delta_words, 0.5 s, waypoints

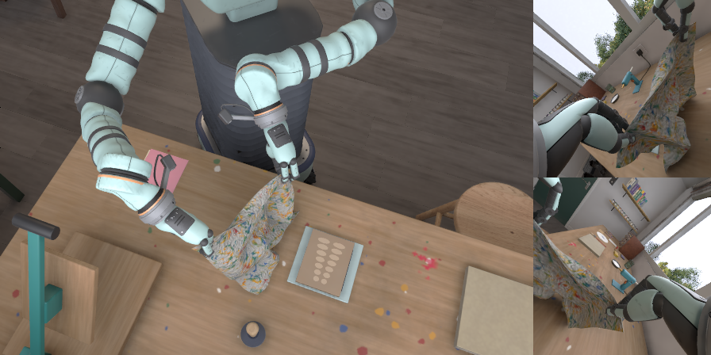R -101 767 252, 19 97 -14, 79 -24 -56, 0, tips 23 35 106, 14 42 105, 4 36 103. L 43 784 410, 12 97 -20, -48 24 84, 0, tips 16 -32 104, 18 -47 105, 3 -43 104. Camera 968, 1 89 46, 100 -1 0

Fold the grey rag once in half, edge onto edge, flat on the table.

R left 52 down 49 away 43 tipnear 2 cw 2 tipright 3t492521492i502487495m500500500 L left 46 down 46 away 42 tipnear 1 cw 5 tipright 1 close 1t499486494i499512495m500503499
